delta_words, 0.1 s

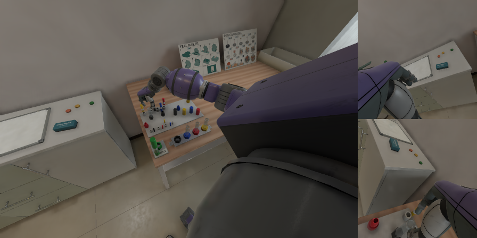R -174 465 488, 0 100 1, -91 0 42, 19, tips 15 23 124, 15 71 126, 6 43 74, -10 40 66. L -468 132 18, 0 100 0, 71 0 -71, 96, tips 15 12 123, 21 -106 124, 4 -106 125, -13 -107 122. Base. Head -45 50. Camera 578, 0 77 64, 100 0 0

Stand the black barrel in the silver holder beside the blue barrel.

R right 1 down 4 away 1 tipaway 0 open 1t500499500i499500500m500500500r500500500 L right 0 B500500500
